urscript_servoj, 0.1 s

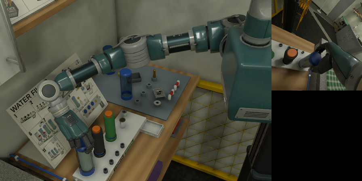R joints 78 -1 -88 37 116 -94 -110, 561 84 183, 0 1 -100, -84 55 0, 55, tips 15 12 125, 24 83 125, 6 82 126, -10 40 66, -21 39 59. Torso joints 852. Base. Camera 283 708 962, 10 -76 -64, -99 -12 -2
servoj([1.3576, -0.0127, -1.5413, 0.6427, 2.0286, -1.6367, -1.9258])
rq_move(109)
set_thumb([0.015, 0.012, 0.125])
set_index([0.024, 0.083, 0.125])
set_middle([0.006, 0.082, 0.126])
set_ring([-0.010, 0.040, 0.066])
set_little([-0.021, 0.039, 0.059])
set_torso([0.852])
set_base([0.000, 0.000, 0.0000])

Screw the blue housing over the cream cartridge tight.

servoj([1.3500, 0.0699, -1.5373, 0.7720, 2.0499, -1.5181, -1.7528])
rq_move(157)
set_thumb([0.016, 0.028, 0.123])
set_index([0.023, 0.073, 0.124])
set_middle([0.006, 0.073, 0.124])
set_ring([-0.010, 0.040, 0.063])
set_little([-0.021, 0.040, 0.057])
set_base([0.000, 0.000, -0.0001])
